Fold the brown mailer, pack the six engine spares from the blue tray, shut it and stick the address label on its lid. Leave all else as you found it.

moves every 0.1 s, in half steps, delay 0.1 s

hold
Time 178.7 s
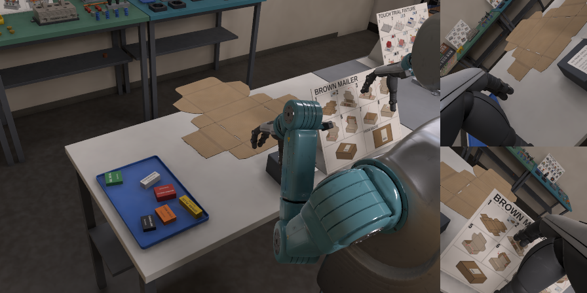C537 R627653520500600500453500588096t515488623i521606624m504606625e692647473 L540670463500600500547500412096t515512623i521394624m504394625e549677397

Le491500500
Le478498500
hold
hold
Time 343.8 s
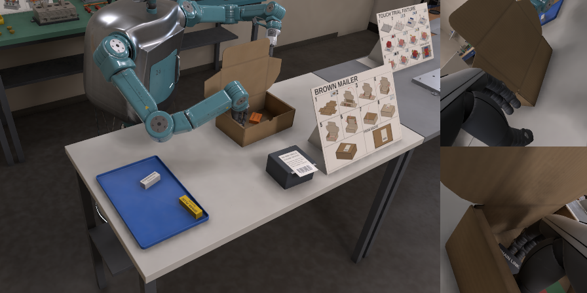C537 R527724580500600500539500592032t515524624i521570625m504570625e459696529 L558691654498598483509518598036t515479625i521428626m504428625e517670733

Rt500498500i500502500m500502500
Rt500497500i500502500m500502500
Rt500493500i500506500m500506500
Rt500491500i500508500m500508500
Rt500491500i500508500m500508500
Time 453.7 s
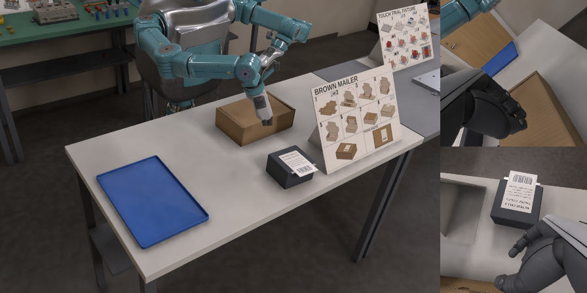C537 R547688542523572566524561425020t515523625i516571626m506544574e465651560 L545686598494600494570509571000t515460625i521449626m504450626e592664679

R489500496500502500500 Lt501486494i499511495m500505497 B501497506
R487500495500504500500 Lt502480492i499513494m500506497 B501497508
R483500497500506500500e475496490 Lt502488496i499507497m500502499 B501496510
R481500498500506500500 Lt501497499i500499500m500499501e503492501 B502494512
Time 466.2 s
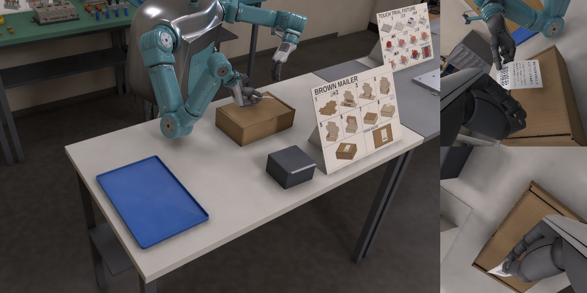C537 R543686570586522545479598493000t515544624i517554625m506545562e470711554 L562686608496600492541509591000t515459624i522450625m504451625e579663700

R498502501501500502500 L500502500
Re494494505 Le496496502
Re486488509 Le493490503
Re479486512 Le491488504
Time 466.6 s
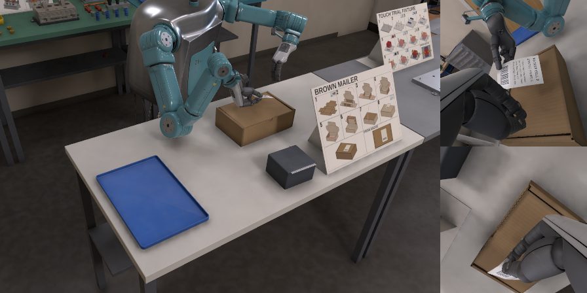C537 R543686571586522546478597493000t515544624i516554625m506545562e469709555 L562686608496600492541509591000t515459624i522450625m504451625e578662701

R500502500e476484514 L500504500e489486505
Re472480516 Le487484506
Re468478517 Le487480504
Re467474518 Le485478505
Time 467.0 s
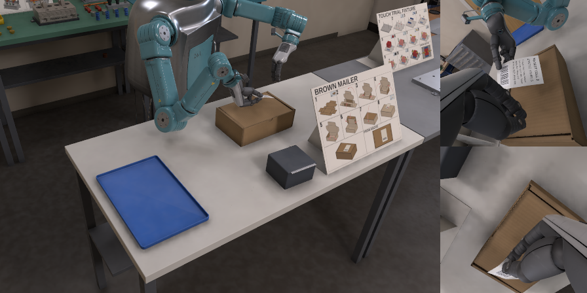C537 R543686571586522546478597493000t515544624i516554625m506545562e463705559 L562686608496600492541509591000t515459624i522450625m504451625e576658702

Re467472520 Le485478505
Re469470519 Le484478503
Re471470518 Le484476503
Re473468517 L500500500e484476503
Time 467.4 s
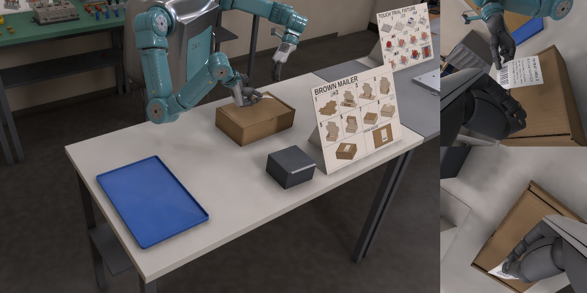C537 R543686571586522546479597493000t515544624i516554625m506545562e458701562 L562686608496600492541509591000t515459624i522450625m504451625e573654702

R500500500e473468517 Le484476503
Rt506512495i501491496e476470516 Le486478502
Re480474514 L500498500e487480502
R500500500e485476511 Le489482501
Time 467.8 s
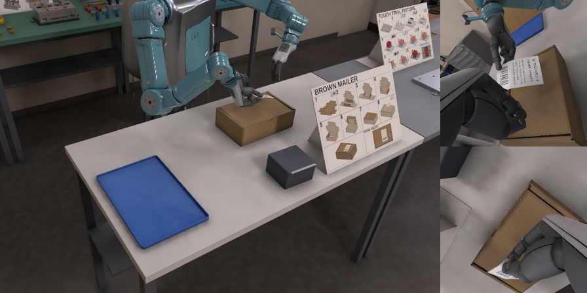C537 R543686571586522546479597493000t515544623i516554624m506545562e451693566 L562686608496600492541509591000t515459624i522450625m504451625e569648703

R500498500e488480508 Le492486502
Re492486506 Le494490501
L500498500
L500498500
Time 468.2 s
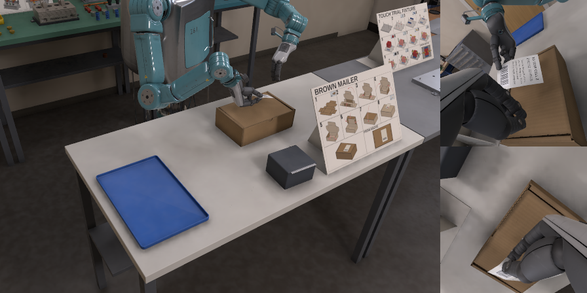C537 R543686571586522546479597493000t515544623i516554624m506545562e449690568 L562686608496600492541509591000t515459624i522450625m504451625e568646703

R500498500
hold
hold
hold
R496518506 L465506479
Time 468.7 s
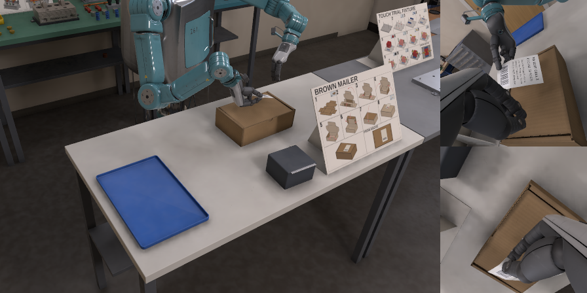C537 R543686571586522546478597493000t515544623i516554624m506545562e449690568 L562686608496600492541509591000t515459624i522450625m504451625e568646703

R493538512498500501500 L428512457
R493542512497498504500 L412516447
R496536506495498507500 L416516449
R503530501494500512500 L427520455e485506454
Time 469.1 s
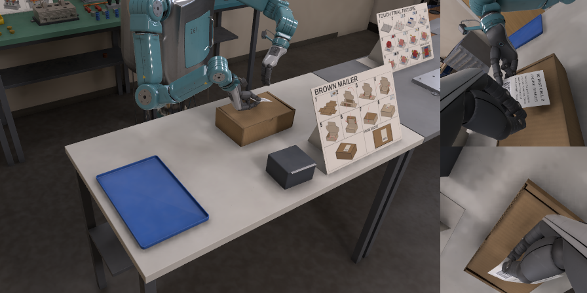C537 R542693573585525546477597491000t515544623i516554624m506545562e446691570 L548689600496600492541509591000t515459624i522450625m504451625e565649694

R505524497493500514500 L442524461
R504512498495500509500 L452528465
R501504497497500504500 L458532472
L476532483
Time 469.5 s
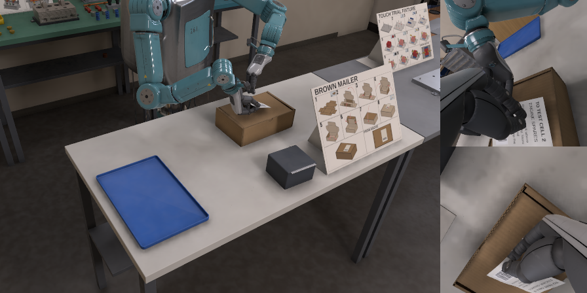C537 R543698572583532545470595488000t515544623i516554624m506545562e448690569 L536694591496600492541509591000t515459624i522450625m504451625e561651686

L493534495
L500534500
L500532500
L500524500
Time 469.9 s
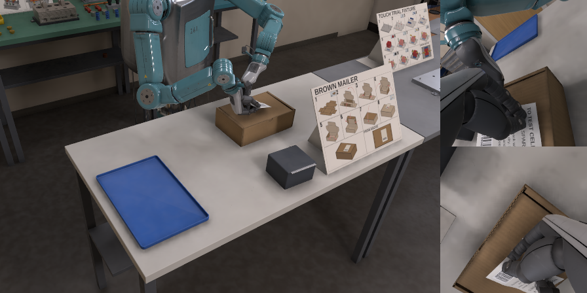C537 R543698572583533545470594487000t515544623i516554624m506545562e448690569 L534701590496600492541509591000t515459624i522450625m504451625e560655685

L500518500
L501516502t501492498i499506498m501501499
L501522502t503482493i498513494m501505497
Lt504473487i497519490m501508495
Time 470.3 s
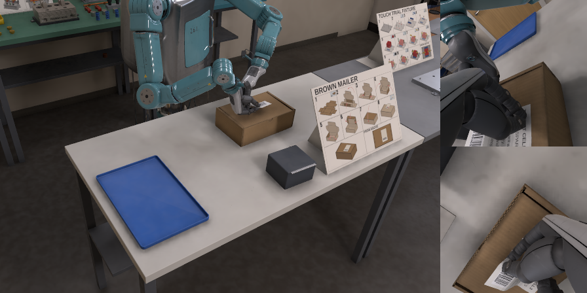C537 R542697573583533545470594487000t515544623i516554624m506545562e448690569 L534703590496600491541509591000t514458623i521450625m504451625e559656685

hold
Li498518491
hold
Rt505508497i501492497
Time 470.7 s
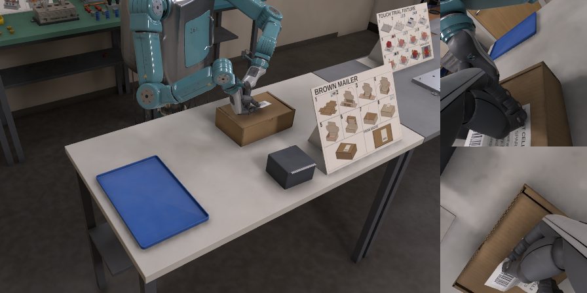C537 R542698572583533545470594487000t515544623i516554624m506545562e448690569 L534704590496600491541509591000t514456622i522452625m505452624e559656685

Rt501503499i500497499 L500520500
Rt500499500i500501500
Rt500499500i500502500
Rt501498500i500502500
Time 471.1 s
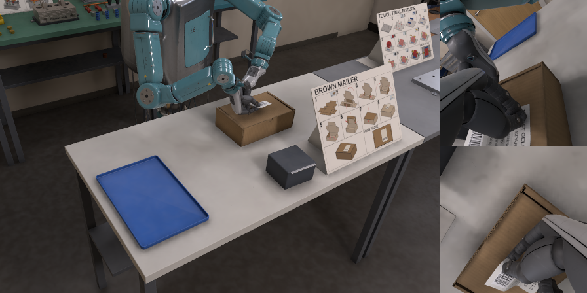C537 R542697572583533545470594487000t514543624i516555624m506545562e448690569 L533704590496600491541510591000t513456622i521452625m505451624e559656685

Rt501498500i500503500
Rt500492500i499507500m500500502
Rt500491501i499509501m500497504
Rt500492501i498509501m500499505
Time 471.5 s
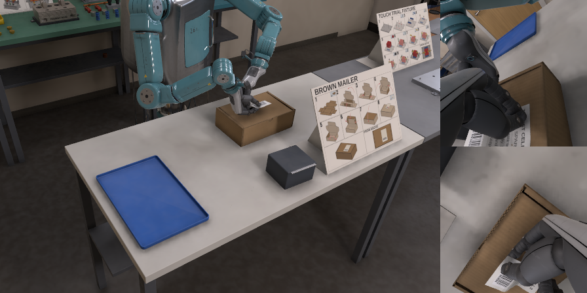C537 R543697573583533545470594487000t515538624i516560624m506545563e448690569 L533704590496600491541510591000t513456622i521452625m505451624e559656685

Ri499507501m500499508
Rt500497500i499504500
R505502491498500505500m500500505
R509500487495500509500
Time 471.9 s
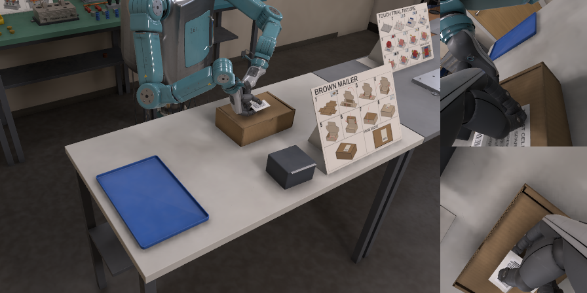C537 R543697573583533545470594487009t515532624i515569626m506543571e448690569 L533704590496600491541510591000t513456622i521452625m505451624e559656685

R511500481494500510500i500499500m500500502
R513500481495500509500i500498500
R518500473496500506500i500497500
R523500465499500503500
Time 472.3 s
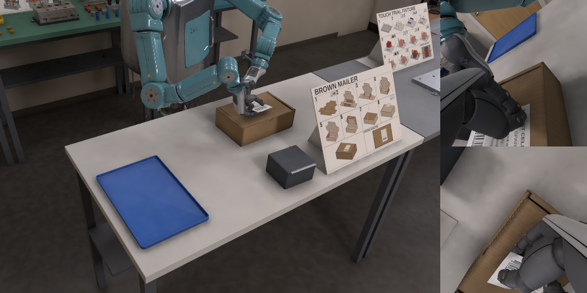C537 R545698570581540544464592484010t515531624i514569626m506543573e453688567 L533704590496600491541510591000t513455622i521452625m505451624e559656685

R527500458i501495499
R526500466i500496500
R516500479i500496500
Ri500497500
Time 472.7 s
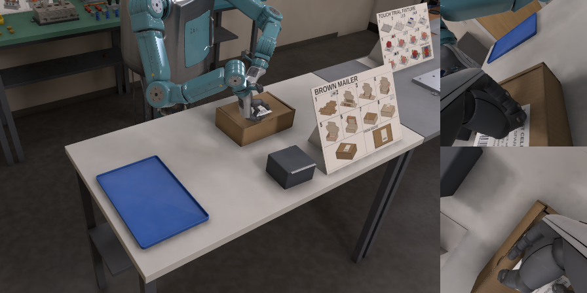C537 R550698562580541544463591484008t515531624i515565625m506543574e458685563 L533704590496600491541510591000t513455622i521452625m505451624e559656685

hold
hold
hold
hold
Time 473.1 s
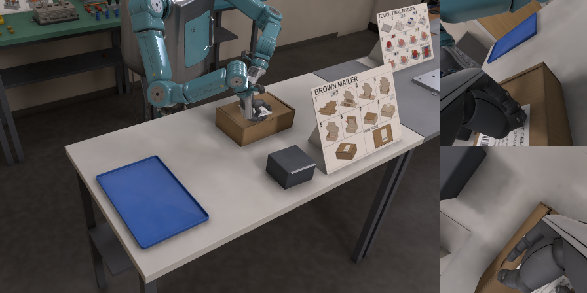C537 R550698562580541544463591484007t515531624i515563625m506543574e458685563 L533704590496600491541510591000t513455622i521452625m505451624e559656685

R502502499
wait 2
R501502497
hold
R498496496t500497500i500503500 L504516503
R483466488t500491500i500509500 L517504494
R465436479t500486500i500514500 L532490483
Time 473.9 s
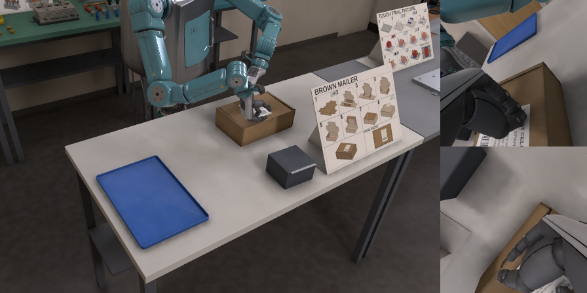C537 R550697561580541544463591484009t515529624i515564625m506543574e458684562 L533704590496600491541510591000t513455622i521452625m505451624e559656684

R450436475t500483500i500517500 L540484472
R438450477t500485500i500514500e454480464 L535484466
R424464476e424470448 L526500472
R417470475e408464447 L518514478
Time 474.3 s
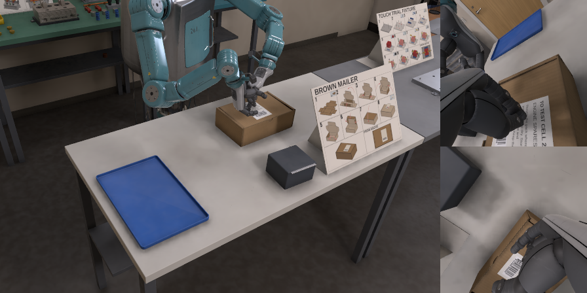C537 R538684556581541543463591484037t515511624i515583625m506543574e449680554 L541701584496600492541509591000t513455622i521451625m505451624e557653679

R414474477e402460454 L509524487
R413472475e397450461 L503524496
R413472475e400450472 L499516503t504479490i499515492m500507496
R420476476e418466491 L501514502t505476488i498517491m500508495
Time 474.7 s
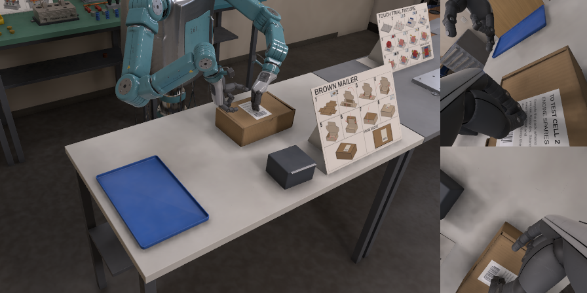C537 R522679551580541543463591484041t515508624i515585625m506543574e432673547 L543704581496600491541509591000t513455622i521452625m505451624e556654677

R453486485e453484500 L507498492
R486496493e487496500 L516482481
L523480469
L524490466e485476460
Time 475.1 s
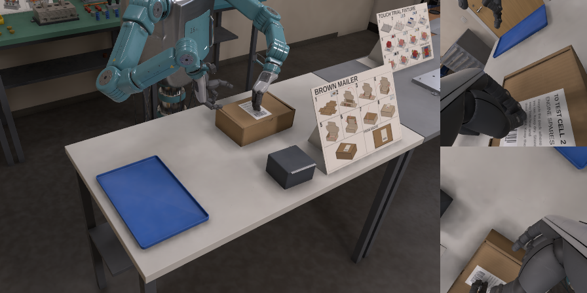C537 R511675548580541544463591484041t515508624i515585625m506543574e421668546 L545702579496600492541509591000t513454622i521452625m504451624e555652673

L517504474e487480468
L511516486e491492480
L506524495e493502490
L504522498e495502494
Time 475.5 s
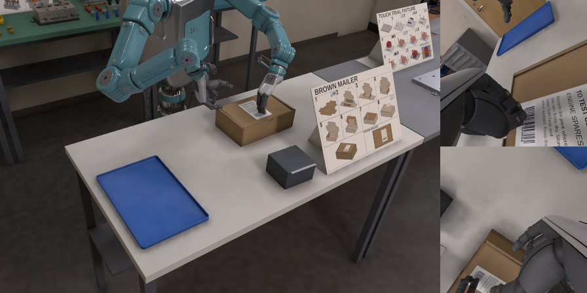C537 R511675548580541544463591484041t515508624i515585625m506543574e421668546 L548704574496600492541509591000t513454622i522452625m504451624e552650668

L499514498t504484492i498513494m500506497e496502497
Lt504484493
Lt506477489i498516492m501509496
L501514502
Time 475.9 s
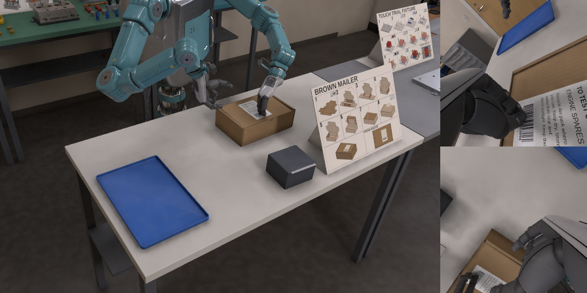C537 R511675549580541544463591484041t515508624i515585625m506543574e421668546 L548704574496600491541509591000t512455622i521452624m503451624e552649668

hold
L501514502i498517491
L504508503i498516491m500508495
L516478515t504491496i499504498m500498499
L530446530t502517502i501480503m499483501
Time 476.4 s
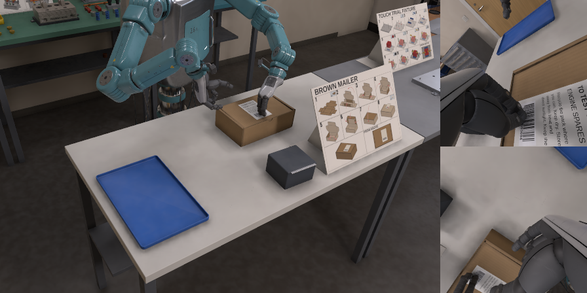C537 R511675548580541544463591484041t515508624i515585625m506543574e421668546 L550703575496600492541509591000t513454622i522450625m504450625e553649669

L539436544t502530503i501466501m500467501
L542450555t502535503i500466501
L547464562t500525500i499481498e537482560
L551470569m500492499e536482565
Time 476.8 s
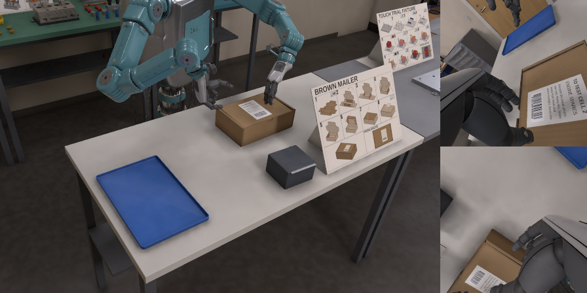C537 R511675548580541544463591484041t515508624i515585625m506543574e421668546 L557692584497600492541509591050t516483625i522417627m504419626e560645677

L551472573
L551472575t500502500
L551474575
L548476568
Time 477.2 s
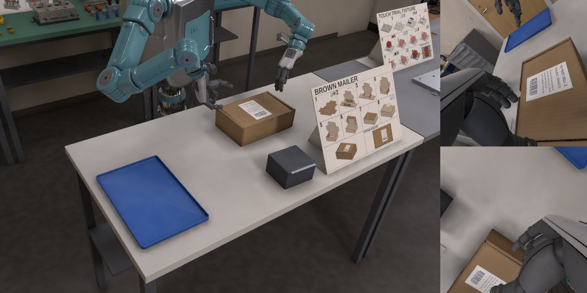C537 R511675548580541544463591484041t515508624i515585625m506543574e421668546 L570686602497600491541509591063t515492624i521415625m504414625e567642695

L530484543
hold
hold
hold
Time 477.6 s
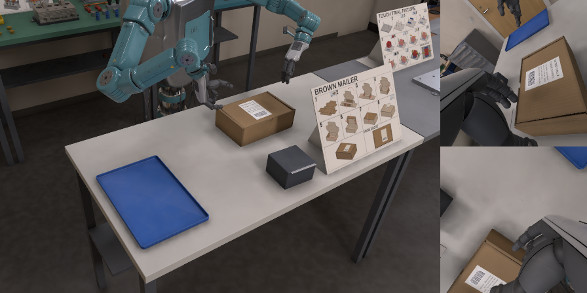C537 R511675548580541544463591484041t515508624i515585625m506543574e421668546 L574683607496600492541509591063t515492624i521415625m504414625e568641700

hold
hold
hold
hold
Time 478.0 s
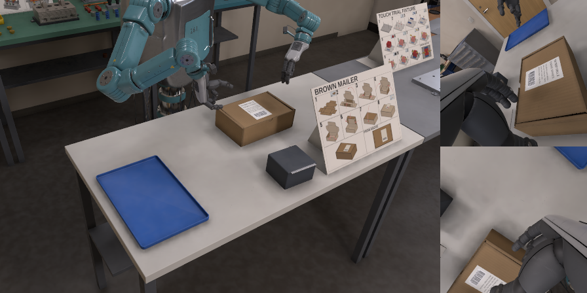C537 R511675548580541544463591484041t515508624i515585625m506543574e421668546 L574684607496600492541509591063t515492624i521415625m504414625e568641700

hold
hold
hold
hold
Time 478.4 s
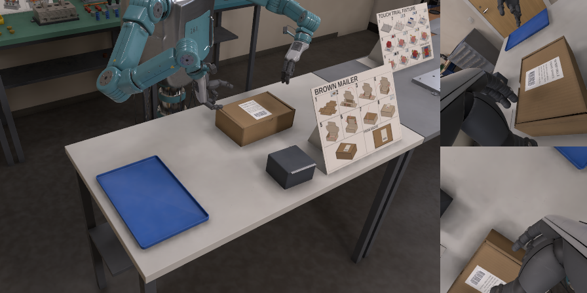C537 R511675548580541544463591484041t515508624i515585625m506543574e421668546 L574684607496600492541509591063t515492624i521415625m504414625e568641700

done
